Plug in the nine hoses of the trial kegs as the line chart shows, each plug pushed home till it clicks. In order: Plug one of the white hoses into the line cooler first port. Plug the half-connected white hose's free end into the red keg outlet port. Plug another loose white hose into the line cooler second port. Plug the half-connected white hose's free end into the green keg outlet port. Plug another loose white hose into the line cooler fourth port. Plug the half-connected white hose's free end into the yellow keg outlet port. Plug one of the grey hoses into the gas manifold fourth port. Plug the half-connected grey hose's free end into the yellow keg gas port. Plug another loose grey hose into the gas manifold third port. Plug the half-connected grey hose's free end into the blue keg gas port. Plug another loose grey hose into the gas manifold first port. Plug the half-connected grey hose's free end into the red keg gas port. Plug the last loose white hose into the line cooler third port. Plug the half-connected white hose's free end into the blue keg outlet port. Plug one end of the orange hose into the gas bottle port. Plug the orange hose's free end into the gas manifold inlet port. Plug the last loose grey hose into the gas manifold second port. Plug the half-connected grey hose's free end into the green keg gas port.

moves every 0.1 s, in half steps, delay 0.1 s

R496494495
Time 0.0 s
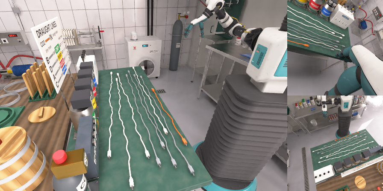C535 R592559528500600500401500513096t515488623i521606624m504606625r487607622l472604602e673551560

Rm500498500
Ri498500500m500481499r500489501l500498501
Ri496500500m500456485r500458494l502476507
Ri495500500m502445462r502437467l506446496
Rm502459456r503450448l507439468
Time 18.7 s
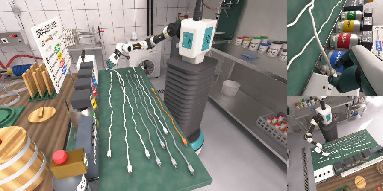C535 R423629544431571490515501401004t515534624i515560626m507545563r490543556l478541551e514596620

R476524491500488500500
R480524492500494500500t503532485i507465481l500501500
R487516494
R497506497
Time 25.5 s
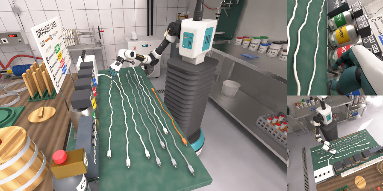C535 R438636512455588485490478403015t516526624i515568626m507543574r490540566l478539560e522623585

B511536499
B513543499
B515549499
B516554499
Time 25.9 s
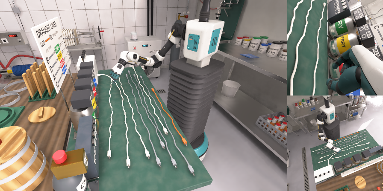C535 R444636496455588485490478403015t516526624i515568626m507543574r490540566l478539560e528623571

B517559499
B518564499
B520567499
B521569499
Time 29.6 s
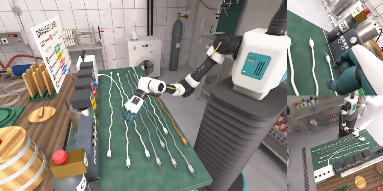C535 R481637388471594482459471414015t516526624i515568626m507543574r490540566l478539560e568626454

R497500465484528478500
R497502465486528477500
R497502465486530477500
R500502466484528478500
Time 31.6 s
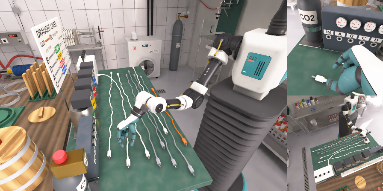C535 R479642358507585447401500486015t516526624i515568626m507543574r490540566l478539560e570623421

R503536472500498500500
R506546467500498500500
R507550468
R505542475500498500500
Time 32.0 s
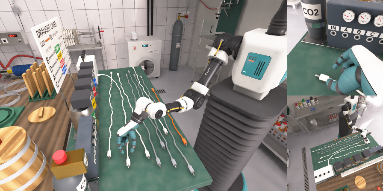C535 R479649353509585448401500484015t516526624i515568626m507543574r490540566l478539560e571622418

R503536484
R504528492
R503518497
R502510499
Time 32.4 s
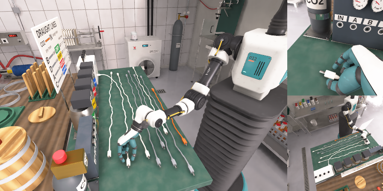C535 R480658349509585448401501483015t516526624i515568626m507543574r490540566l478539560e571621416

hold
hold
hold
Rt499505500i500493500
hold
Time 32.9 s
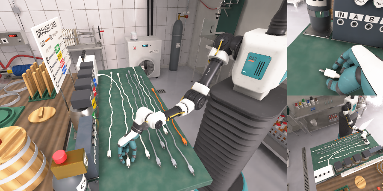C535 R480659349509585448401500483015t516526624i515568626m507543574r490540566l478539560e571621416

Ri501493499
Rt500504500i501493499
Rt500499500i500497500
Rt502512496i502487496m500500499r500500499l500501498
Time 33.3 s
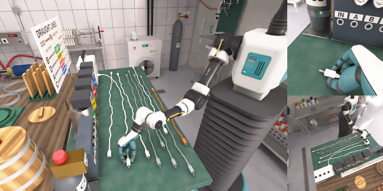C535 R480659349509585448401500483008t515530625i516561626m507543574r490540566l478539560e571621416

Rt503526490i504476489m500500497r500500497l501500497
Rt504535484i506468482l501500497
Ri505469483m500500497r500500497l501501497
Rt506534485i503469483m500500497r500500497l501501497
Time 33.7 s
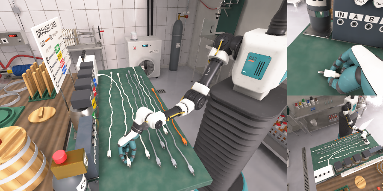C535 R480659349509585448401500483004t513532624i519558625m507543572r490540564l479539557e571621416

Rt508533485m500500497r500500497
Rm500500497r500500497l500500498
hold
R504494499m500500497r500501497l500500498
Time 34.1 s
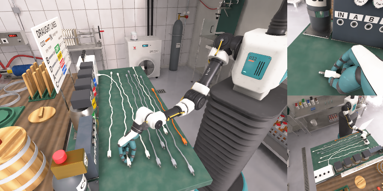C535 R480659349509585448401500483004t513532624i516558625m507544568r490540560l479540554e571621416

R504484499
R503470501t509534484i506470484m500500497l500501498
R501454508500502500500
R501444523500508500500m500501498r499501499
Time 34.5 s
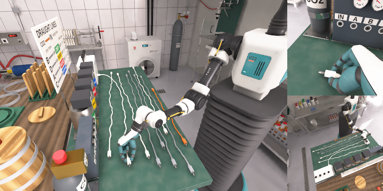C535 R480657349509585448401500483004t513532624i516558625m507544565r490541557l479540552e571621416

R502442537501514502500
R499446557501520502500
R499450574500526500500t504534484r500502499l500501499
R497452587500532500500
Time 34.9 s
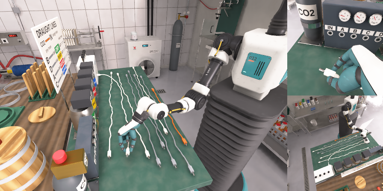C535 R479646357504585447400500493005t517532624i516558625m507545563r490541557l478541551e573623420

R497456594502534499500
R496456598502534499500
R498456597500534500500
R497456595500536500500
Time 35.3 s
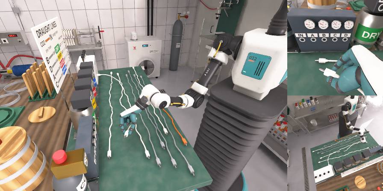C535 R477637376491585448401500516005t517532624i516558625m507545563r490543556l478542550e574627429

R495456596500536500500
R497458594502534499500
R497460589502532499500
R499466574500526500500
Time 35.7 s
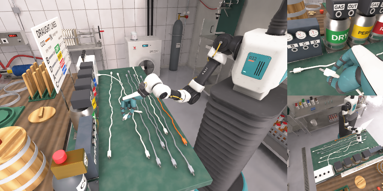C535 R476628396478585452409500541005t517532624i516558625m507545563r490543556l478542550e572628441

R500476551500518500500
R500484527502510499500t502534484
R501492510502504499500
hold
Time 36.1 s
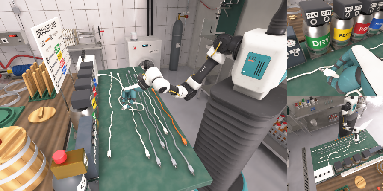C535 R475624408472585455416500554005t517532624i516558625m507545563r490543556l478542550e569627449

hold
hold
hold
B500495500
B500484499
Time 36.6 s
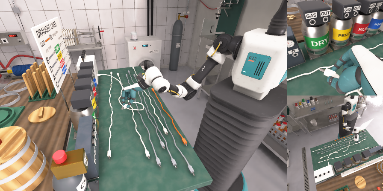C535 R475624409472585456416500554005t517532624i516558625m507545563r490543556l478542550e569627449

B500472498
B500462498
B501457498
B501457498
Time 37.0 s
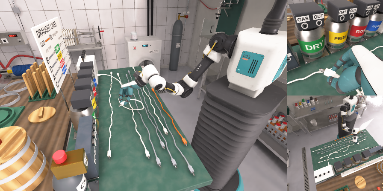C535 R469623417471585456416500554005t517532624i516558625m507545563r490543556l478542550e563627458

B500463498
B500472499
B500484499
hold
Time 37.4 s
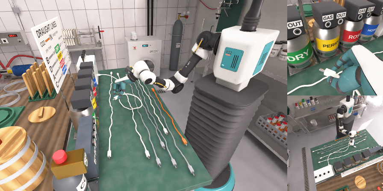C535 R458624432471585456416500555005t517532624i516558625m507545563r490543556l478542550e554627470

hold
hold
Rt501534485i506469484
hold
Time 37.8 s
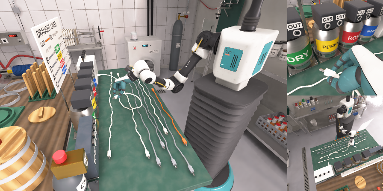C535 R459623431471585456416500555005t517532624i516558625m507545563r490543556l478542550e553627471

hold
hold
hold
Rt506533485i506468483
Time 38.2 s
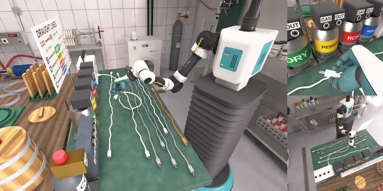C535 R458624432471585456416500555005t513532624i516558625m507545563r490543556l478542550e553627471

hold
hold
hold
Rt508533485
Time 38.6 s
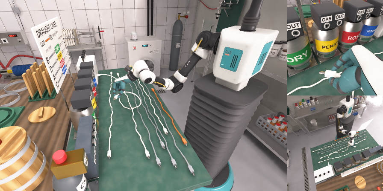C535 R458624432471585456416500555004t512532624i516558625m507545563r490543556l478542550e553627471

hold
hold
hold
R499492511500504500500
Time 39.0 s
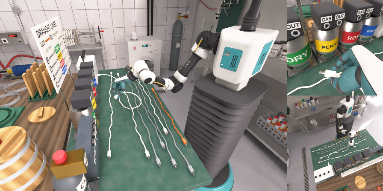C535 R458624432471585456416500555005t513532624i516558625m507545563r490543556l478542550e553627471

R493484525500510500500
R484474549500518500500
R478466568500526500500t508533485i506469484
R474460582500532500500
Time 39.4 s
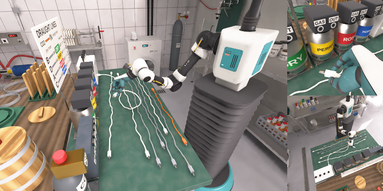C535 R456621438468585458420500560005t513532624i516558625m507545563r490543556l478542550e551626475

R471456587501536502500
R471454587501536502500
R471454587500534500500
R469454588500534500500
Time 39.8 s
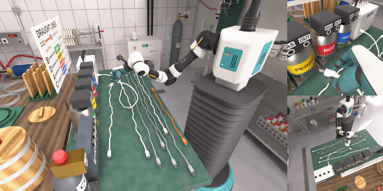C535 R449613456459585467437500578005t516532624i516558625m507545563r490543556l478542550e543619485

R469458588500534500500
R470462583502534499500
R470466575503532501500
R469480560501526502500
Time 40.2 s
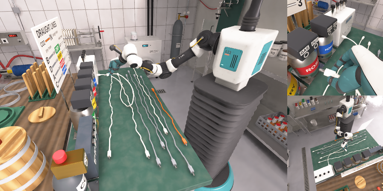C535 R442605474452585477458501591005t516532624i516558625m507545563r490543556l478542550e536610493

R469494548500522500500
R470508531500516500500
R471516516503510501500
R478518505
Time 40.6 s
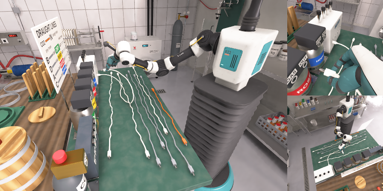C535 R435604485449585485473501596005t516532624i516558625m507545563r490543556l478542550e531605491

R488514502
R497504499
R502498499
hold
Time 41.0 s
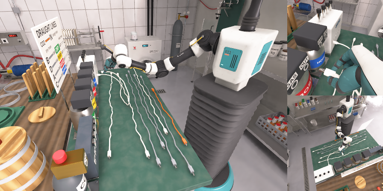C535 R431608486449585487475500597005t517532624i516558625m507545563r490543556l478542550e531606488

hold
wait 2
Rt502534484
hold
hold
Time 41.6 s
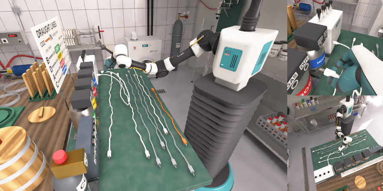C535 R431608486448585487475499597005t517532624i516558625m507545563r490543556l478542550e531606488

R497498497499502498500
R488502495499502496500
R476506491500502494500
R469508489502504493500
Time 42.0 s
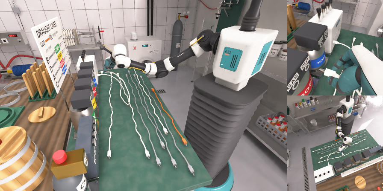C535 R430608486450585487476500597005t516532624i516559625m507545563r490543556l478542550e529605486

R469504489503502495500
R474500492501502497500
R480498496
R486496496500500500500
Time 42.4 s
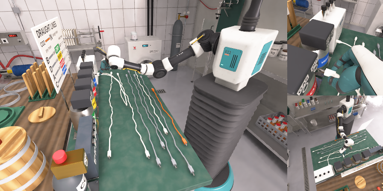C535 R423610484453588489478500597005t516532624i516559625m507545563r490543556l478542550e525601477

R489494497
R492494496
R497496497
hold
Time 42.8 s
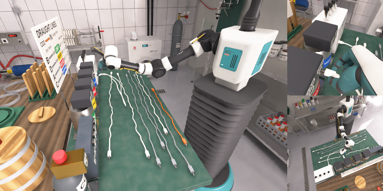C535 R420610483453588489478500597005t515532624i516559625m507545563r490543556l478542550e523598474

hold
hold
hold
R502496499
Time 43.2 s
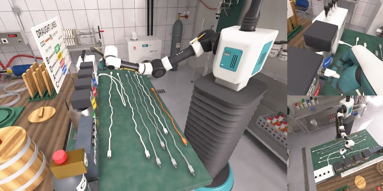C535 R420610483453588489478500597005t515532624i516559625m507545563r490543556l478542550e523598474

hold
R497496499500502500500
R491496497500506500500
R486496494500510500500
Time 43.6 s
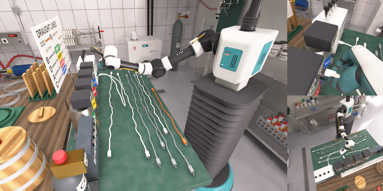C535 R419610483453588490479500598005t514532624i516559625m507545563r490543556l478542550e523598473

R485496492500510500500
R483494493501510502500t507533485i507468483
R482496491501508502500
R482496491499506503500
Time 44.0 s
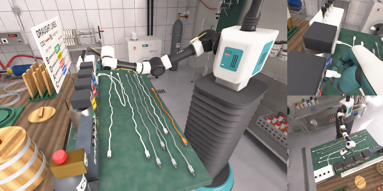C535 R417610483453588494486500599004t510533623i516559625m507545563r490543556l478542550e520593468

Rt509532486i507467482
hold
hold
hold
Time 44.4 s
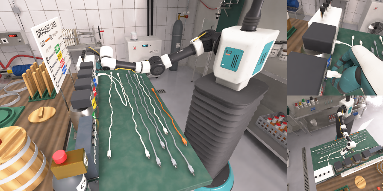C535 R416610483453588494489500599004t508533623i516559625m507545563r490543556l478542550e519591466

hold
R496498495t509528489i506470485
R502496499498500501500t504513496i502486495
R502496499t500499500i500501500
R502496499t500498500i500503500
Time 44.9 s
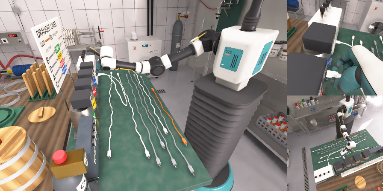C535 R417610483453588494489501599004t508533623i516559625m507545563r490543556l478542550e519592467

R511498501501494504500t500496500i500504500
R523498505500490506500t503495501i499505500m500499503r500499502l500499501
R530498509500486506500t505496501m500500504r500500504l501498505
R530498507500486506500t506499501m500498506r500499504l500498504
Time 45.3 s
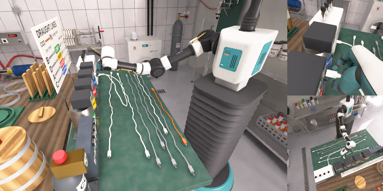C535 R418611483451587492486501599011t508529623i515563626m507544564r490543556l478542551e521596470

R527500504499488504500m499500507r500498506l501499506
R521500501499490504500r500499504
R513496500t501501500m500501504l501499504
Ri500499500r500500502l500500502
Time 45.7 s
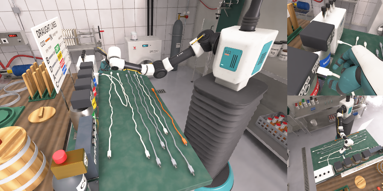C535 R423611484449585488477500597013t514527624i515566626m506543572r490541563l479540557e526603479

R504496499500498500500t501500500m500500502
Rl500500501
Rr500499501
hold
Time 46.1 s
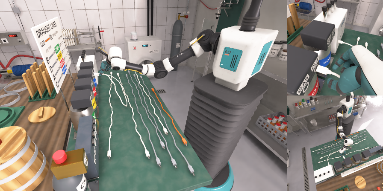C535 R423611484449585487475500597012t515528624i515566626m506543574r490541565l478539559e527603480

hold
R497494499
R493492498t500505500i501493500
R495494497
R499494498i501493499
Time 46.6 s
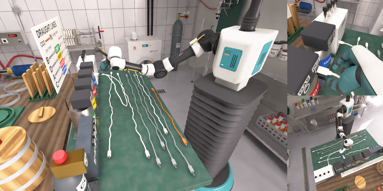C535 R422611484449585487475500597011t515529624i515564626m506543574r490540566l479539560e526603480

Rt500504500i501493500
Rt500504500
Rt500504500i500494500
Rt500501500i500496499
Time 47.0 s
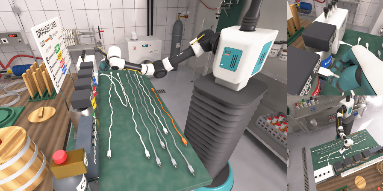C535 R422610484449585487475500597001t515534624i516556626m506544574r490540566l479539560e526602479

Rt501507497i502490496m500500499r500500499l500500499
Rt502517494i504481492m500500497r500500497l501500497
Rt502523492i504477490
Rt501524492i501478490m500500497r500500497l501501497
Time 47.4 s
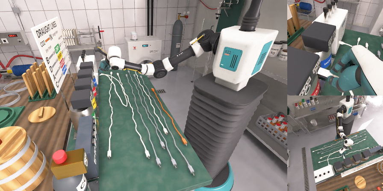C535 R422611484449585487476500597000t516533624i520552626m506544573r490540564l479539559e526602479

R496496493m500500497r500500497l501500497
R496496495t502524492m500500497l500500498
R496496493t503523492m500500497r500500497l500500498
R494498494
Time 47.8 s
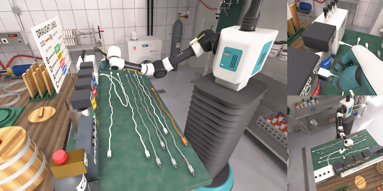C535 R422610484449585487476500597000t514535625i517553626m506544569r490540561l479539555e526602479

R489498493m500500497r500501497l500501498
R486500490
R486500488m500500497l500501498
R484500488
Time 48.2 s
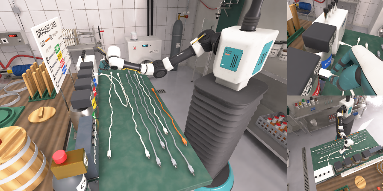C535 R421610484449585488476500597000t512535625i516553626m506544566r490541558l479540553e525601477

Rm500501498r500501499l500501499
R488500489
hold
Rr499501499
hold
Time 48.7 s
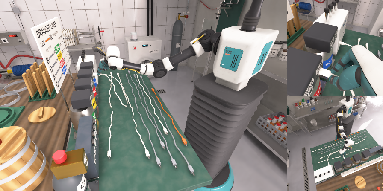C535 R420610484449585488476500597000t512535625i516553626m506545563r490542556l478541551e524600476

hold
R498500494
R503498497r500501500
R504500499t504515495i503485494m500500502r500500502l500499501
Rt502501498i499505500m500499507r500498506l501498503
Rt502492499i498513499m500499509r500498505l501498507
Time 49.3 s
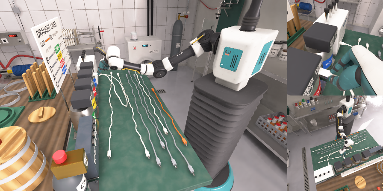C535 R420610484449585487476500597000t513535625i517553626m506545564r490543556l478541552e525601478

Rt501490500i498515499m500500506r500499507
Rt501490501i499513499m500500505
Rt500496501i499505500m500500502r500500504l500500502
Rt500499500m500500502
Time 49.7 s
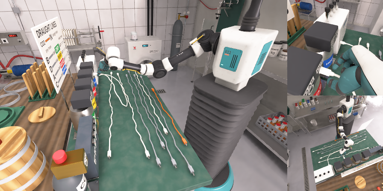C535 R420611483449585487475500597015t515527624i515568625m506544572r490540564l479539558e525601478

R506492500i500498500
R508488499
R513480502
R523466505
